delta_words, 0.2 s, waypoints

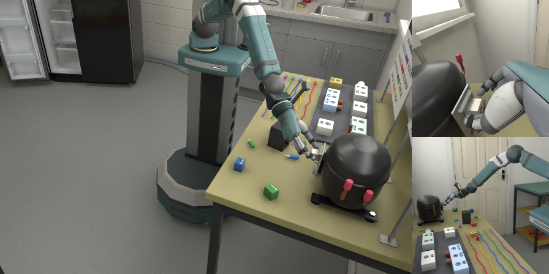R 336 524 717, 73 59 -35, -45 3 -89, 25, tips 14 19 124, 15 74 125, 7 45 68. Base. Camera 643, 3 57 82, 100 -5 0

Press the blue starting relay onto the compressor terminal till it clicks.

R left 16 up 3 away 8 cw 1 open 1t500499500m499500505 B500500500
